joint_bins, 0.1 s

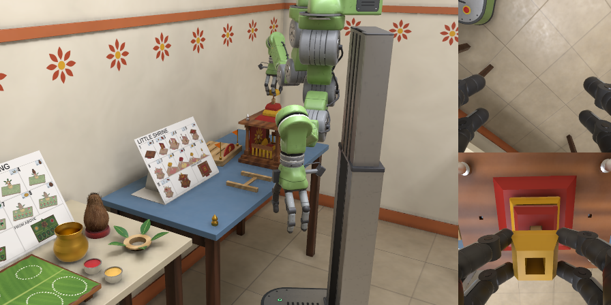R joints 80 21 41 56 106 163 145, 173 -702 357, 0 0 -100, -47 -88 0, 38, tips 19 -26 146, 18 28 146, -18 27 146, -18 -27 146. L joints 74 -26 78 61 61 -149 -88, 182 560 312, 0 0 -100, -27 96 1, 92, tips 19 54 147, 18 -54 147, -18 -54 146, -18 54 147. Torso joints 837. Base. Camera 286 1676 895, 4 -94 -34, -100 -5 0

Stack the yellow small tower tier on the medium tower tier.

127 130 114 140 134 119 135 47 128 128 128 128 128 128 128 128 128 128 128 128 128 128 128 128 128 128 128 186 128 128 128 128 128 128 128 128 128 128 128 128 128 128 128 128
